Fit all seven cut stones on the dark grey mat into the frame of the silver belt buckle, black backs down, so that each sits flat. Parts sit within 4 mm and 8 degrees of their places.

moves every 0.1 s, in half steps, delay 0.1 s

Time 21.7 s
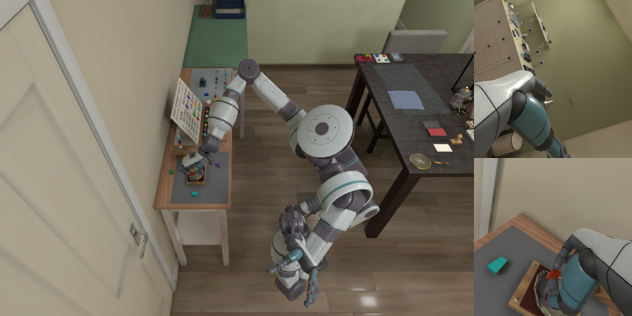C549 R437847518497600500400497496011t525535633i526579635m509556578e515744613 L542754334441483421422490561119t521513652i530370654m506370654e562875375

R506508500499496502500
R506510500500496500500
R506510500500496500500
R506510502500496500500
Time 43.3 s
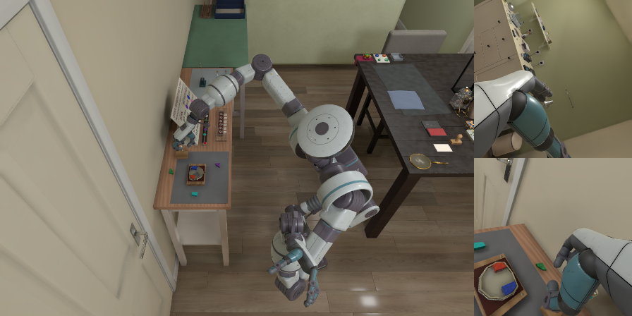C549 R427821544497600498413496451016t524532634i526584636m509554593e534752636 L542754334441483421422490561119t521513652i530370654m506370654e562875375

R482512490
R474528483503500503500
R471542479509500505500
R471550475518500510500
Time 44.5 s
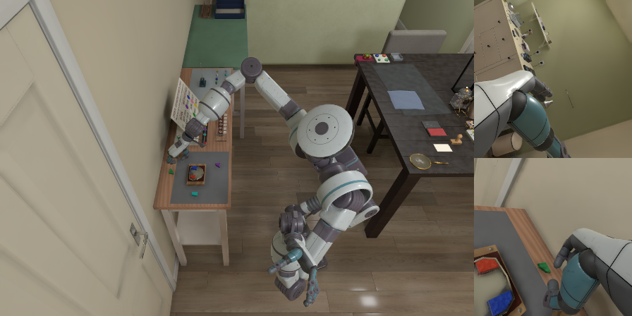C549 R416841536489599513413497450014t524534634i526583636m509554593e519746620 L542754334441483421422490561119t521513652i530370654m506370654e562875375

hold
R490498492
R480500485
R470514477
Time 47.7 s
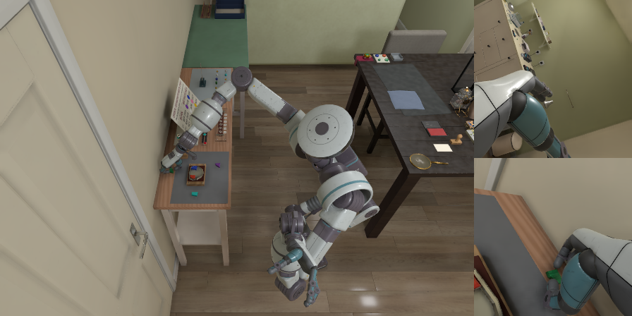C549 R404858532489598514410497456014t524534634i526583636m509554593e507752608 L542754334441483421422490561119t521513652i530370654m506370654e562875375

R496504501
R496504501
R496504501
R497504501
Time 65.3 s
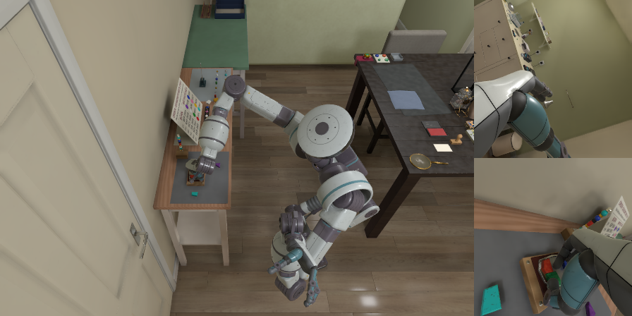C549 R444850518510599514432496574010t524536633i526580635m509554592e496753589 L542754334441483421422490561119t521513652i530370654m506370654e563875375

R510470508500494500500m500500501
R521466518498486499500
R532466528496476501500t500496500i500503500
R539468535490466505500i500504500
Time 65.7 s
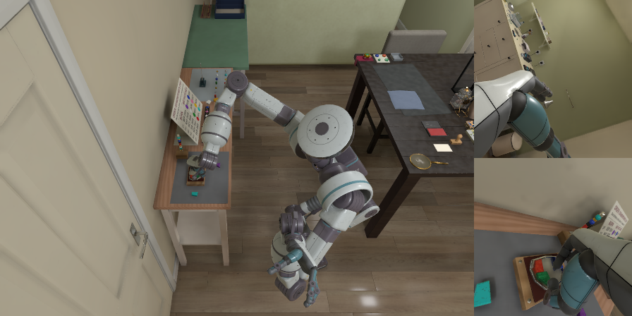C549 R447843521508599513426497567011t524536633i526581635m509554592e501750596 L542754334441483421422490561119t521513652i530370654m506370654e563875375

R544476539487458508500e564516615
R547484542485454514500e574534628
R547490542487452514500t500499500e582548630
R548494540490450511500
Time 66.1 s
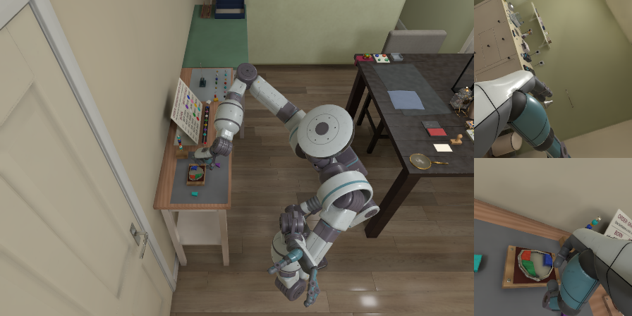C549 R456839529496600505409495540016t524533633i526584635m509554592e516755621 L542754334440483422422490562119t521513652i530370654m506370654e563875375

R548500538494448506500
R546504537498446499500
R546510539499446496500
R545516541500446494500
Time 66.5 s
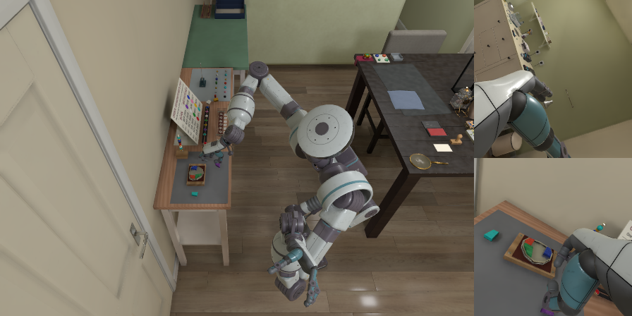C549 R466840536494600501400494503016t524532633i526584635m509554592e535769643 L542754334440483422422490562119t521513652i530370654m506370654e562875375

R543524540499450496500
R540530537499454496500
R534536531499462497500
R527542524499470497500
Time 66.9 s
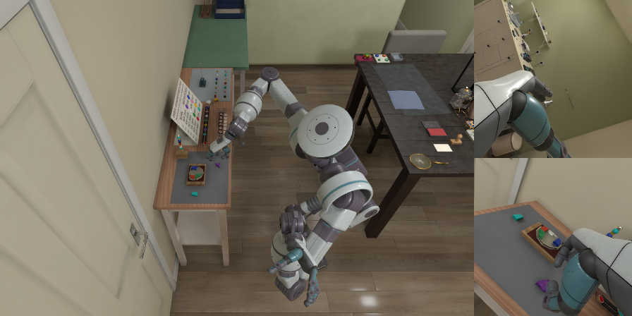C549 R474845544496600500405496470016t524532633i526584635m509554592e553789656 L542754334440483422422490562119t521513652i530370654m506370654e562875375

R519542517499482497500
R509534510
R502524505500498500500
hold
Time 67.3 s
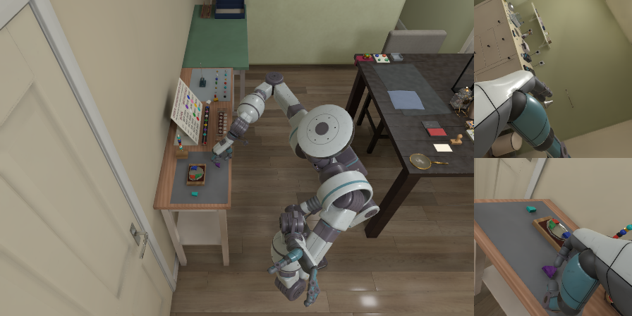C549 R477853546496600499408496462016t524532633i526584635m509554592e558796659 L542754334441483421422490561119t521513652i530370654m506370654e562875375

hold
R500500500
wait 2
R496504501
R494508500
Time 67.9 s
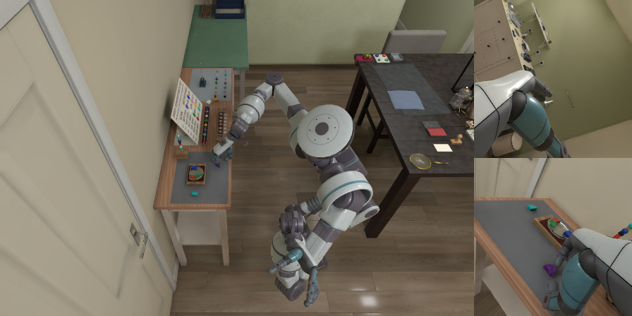C549 R477853546496600499408496462016t524532633i526584635m509554592e558796659 L542754334441483421422490561119t521513652i530370654m506370654e562875375

R491508501
R491508501
R491508501
R494508500
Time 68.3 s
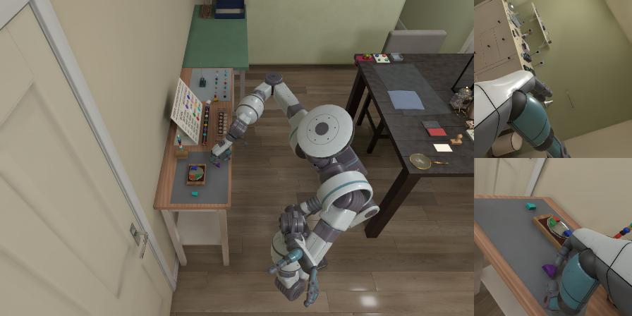C549 R475855546496600499408496462016t524532633i526584635m509554592e557795659 L542754334441483421422490561119t521513652i530370654m506370654e562875375

R496506501
R496504501
R496504501
R496504501
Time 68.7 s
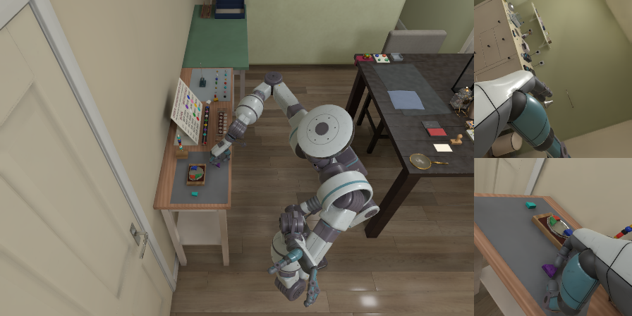C549 R474856546496600499408496462016t524532633i526584635m509554592e557795658 L542754334441483421422490561119t521513652i530370654m506370654e562875375

R497504501
R497504501
R496506501i499500500
R500500500
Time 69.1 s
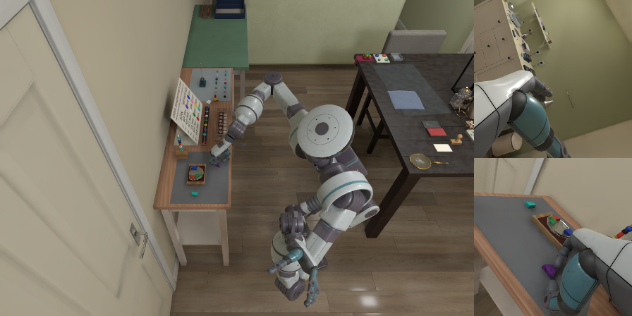C549 R473857547496600499408496462016t524532633i526583634m509554592e556795658 L542754334441483421422490561119t521513652i530370654m506370654e562875375

Ri499501501
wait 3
Ri500501501
R500500500
R499498497
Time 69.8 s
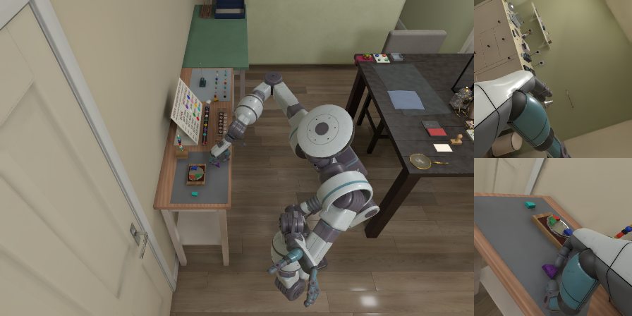C549 R474856547496600499408496462016t524532633i526584635m509554592e557795658 L542754334441483421422490561119t521513652i530370654m506370654e562875375

R495496496
R486498493
R483502494i500500499
R489510496
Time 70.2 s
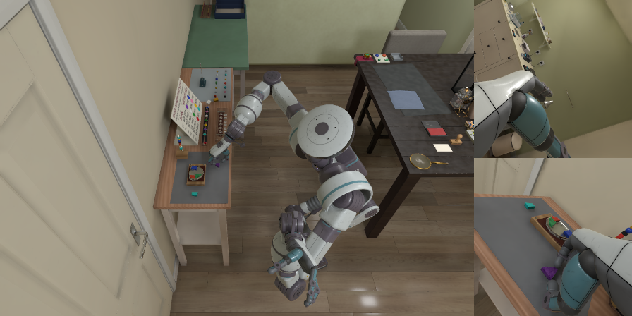C549 R471856545496600499408496462017t524532633i525585636m509554592e554792657 L542754334441483421422490561119t521513652i530370654m506370654e562875375

R496512499t500503500i500496499
R500508500t500505500i501495500
hold
Ri501495500
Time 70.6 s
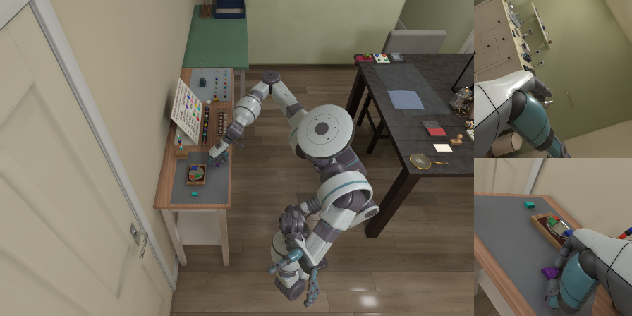C549 R471858545496600499408496462011t524536633i526580635m509554592e553792657 L542754334441483421422490561119t521513652i530370654m506370654e562875375

Rt500497500i500499500
Rt500501498i500497498m500500499
Rt501505497i501494497m500499496
Rt501505498i501495498
Ri501494498m500500496
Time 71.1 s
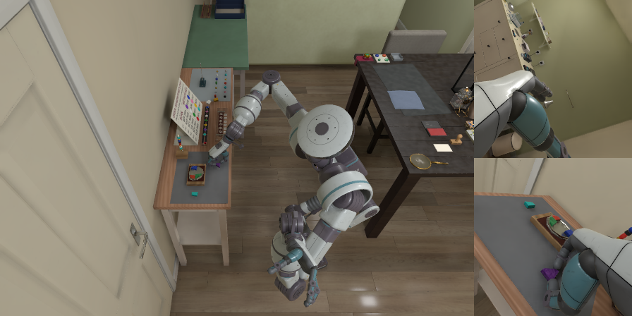C549 R471858545496600499408496462011t525535633i526579635m509553590e553792657 L542754334441483421422490561119t521513652i530370654m506370654e562875375

Rt500506498i501493498m500500496
Rm500500496
Rt499507498i501492497m500500496
Rt499508497i501491496m500500496
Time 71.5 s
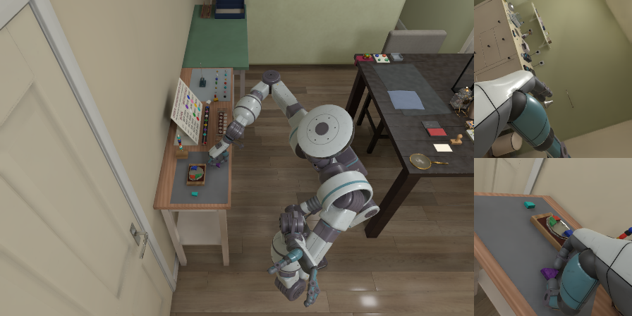C549 R471858545496600499408496462011t525535633i526579635m509553585e553792657 L542754334441483421422490561119t521513652i530370654m506370654e562875375

R500496500
R500484500t500509497m500501497
R498474499500496500500
R497472497500486500500
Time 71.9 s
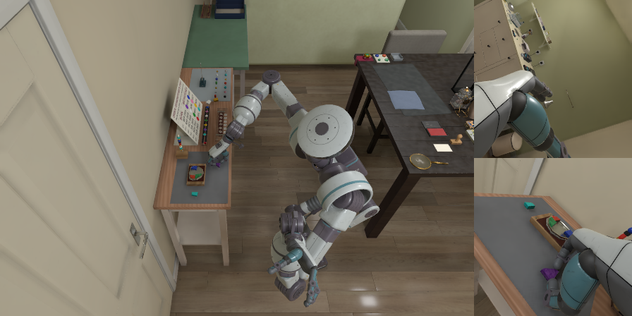C549 R471856545496600499408496462011t525535633i526579635m509554581e554791657 L542754334441483421422490561119t521513652i530370654m506370654e562875375

R493472495498476499500m500502498
R493476495501466498500
R493478495501456498500
R491480495500450500500
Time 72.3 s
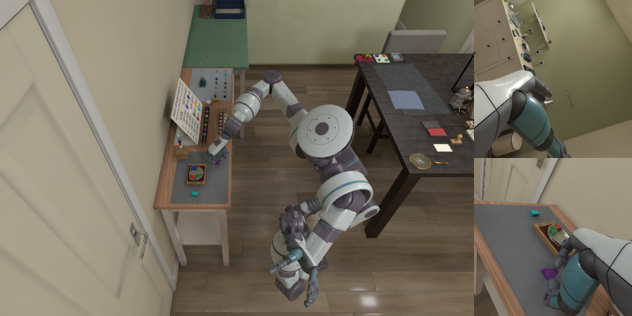C549 R470850544497600499417497444012t525535633i526579635m509556579e554791657 L542754334441483421422490561119t521513652i530370654m506370654e562875375

R491480495498448499500
R491482495498448499500
R490482492500448500500
R490486492501448498500
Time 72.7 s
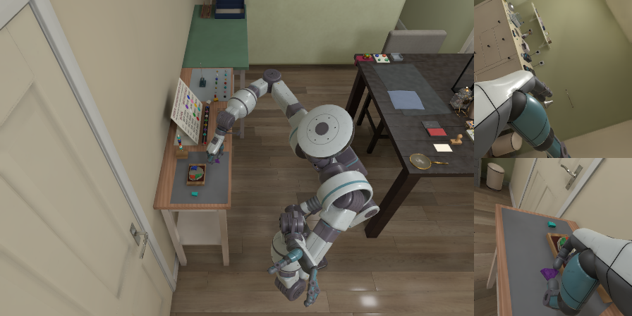C549 R468846543498600497443497418012t525535633i526579635m509556578e552787656 L542754334441483421422490561119t521513652i530370654m506370654e562875375

R488486492501446498500
R488488492501446498500e456466474
R488488492500446500500e456472474
R488490492500448500500
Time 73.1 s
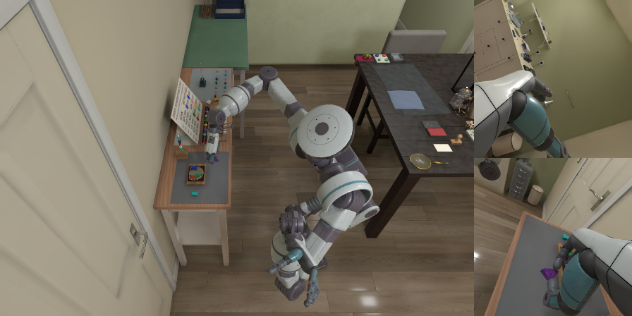C549 R466843541499600497478497402012t525535633i526579635m509556578e543780651 L542754334441483421422490561119t521513652i530370654m506370654e562875375

R488490492501448498500
R489492490501446498500
R487492489501446498500
R487494489501448498500
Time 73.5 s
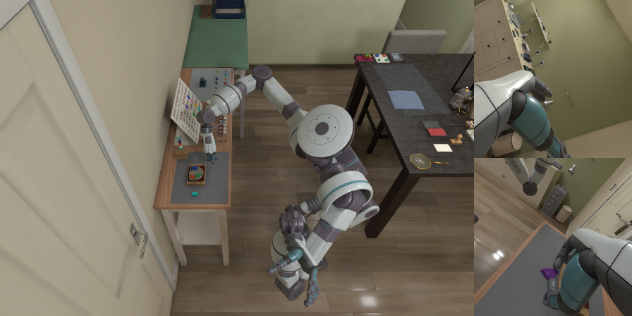C549 R464841539500600497517497401012t525535633i526579635m509556578e532774643 L542754334441483421422490561119t521513652i530370654m506370654e562875375

R487494489500448500500
R487496489502446501500
R487498489502446501500
R485500488503448499500
